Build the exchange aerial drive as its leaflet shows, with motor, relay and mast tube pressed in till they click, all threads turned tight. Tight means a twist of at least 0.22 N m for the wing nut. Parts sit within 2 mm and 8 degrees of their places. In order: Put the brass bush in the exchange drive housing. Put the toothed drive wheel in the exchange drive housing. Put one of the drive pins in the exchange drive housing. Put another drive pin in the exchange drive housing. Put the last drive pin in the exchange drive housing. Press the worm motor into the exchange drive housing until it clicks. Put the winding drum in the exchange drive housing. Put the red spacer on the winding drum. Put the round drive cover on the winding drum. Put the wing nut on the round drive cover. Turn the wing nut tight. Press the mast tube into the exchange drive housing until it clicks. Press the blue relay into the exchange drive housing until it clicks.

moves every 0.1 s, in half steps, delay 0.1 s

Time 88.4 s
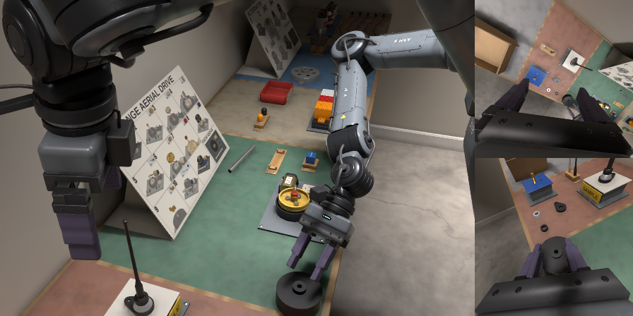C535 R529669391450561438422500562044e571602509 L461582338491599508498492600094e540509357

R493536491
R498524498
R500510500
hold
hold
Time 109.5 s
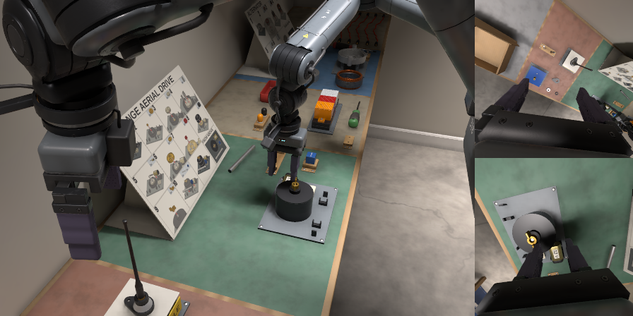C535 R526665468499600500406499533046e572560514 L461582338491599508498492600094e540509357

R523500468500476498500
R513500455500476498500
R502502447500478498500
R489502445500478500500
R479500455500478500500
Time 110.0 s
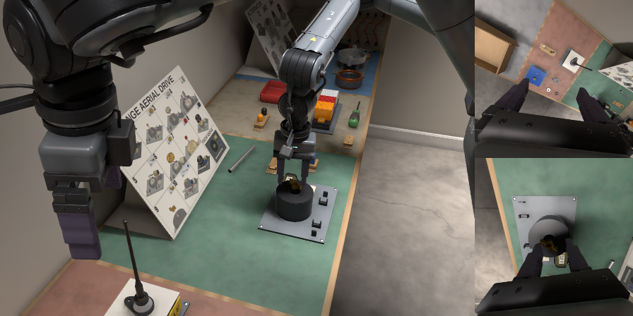C535 R531665460500600500401500512046e569559511 L461582338492599508498492600094e540509357

R473498472500478500500e475492472
R470498491500478500500e485488480
R468500505498478500500
R471500523498478500500
R479498536500478500500
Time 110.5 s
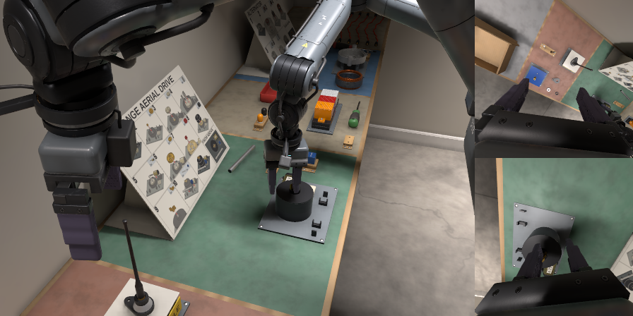C535 R524665454500600500400500490046e563558504 L461582338492599508498492600094e540509357

R492498542500478502500
R503500542500476502500
R517502530500476500500
R527502516502478500500
R532500499502478500500
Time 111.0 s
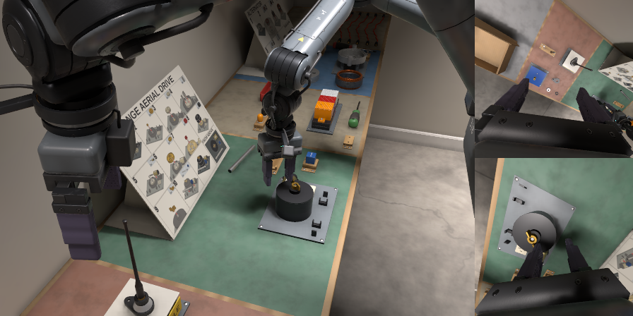C535 R523665463500600499405500468046e567556508 L461582338491599508498492600094e540509357

R538500486500478498500
R538502470500478498500
R532502456500476500500
R522500448500476498500
R509500454500480498500
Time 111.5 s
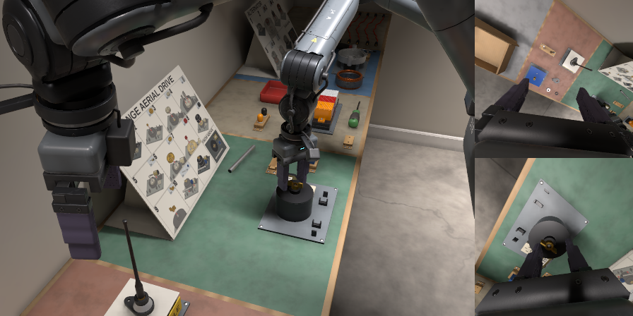C535 R532665458499600500414499448046e568555508 L461582338492599508498492600094e540509357

R502500473500488500500
R501500494
R505502521
R509504541
R504508540
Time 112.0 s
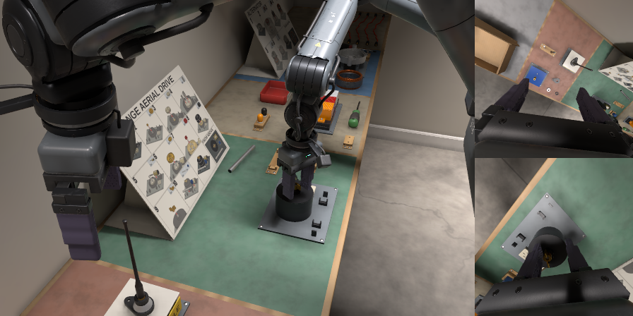C535 R533665453500600500420500440046e566555506 L461582338491599508498492600094e540509357

R496512527
R494510513
R497504505e497496494
hold
R500500500
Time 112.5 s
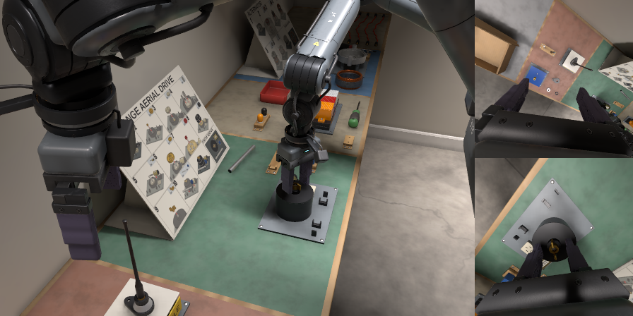C535 R533667460500600500420500441046e569556509 L461582338492599508498492600094e540509357

hold
hold
R500500500500500500464
hold
hold
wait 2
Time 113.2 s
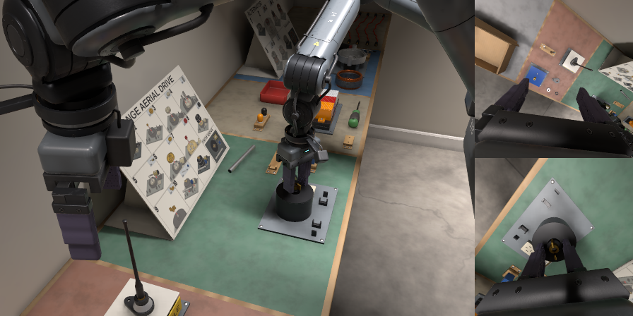C535 R533667460500600500420500440029e569555509 L461582338492599508498492600094e540509357

hold
hold
hold
R500500500500522500500
R500500500500560500500
R500500500500586500500
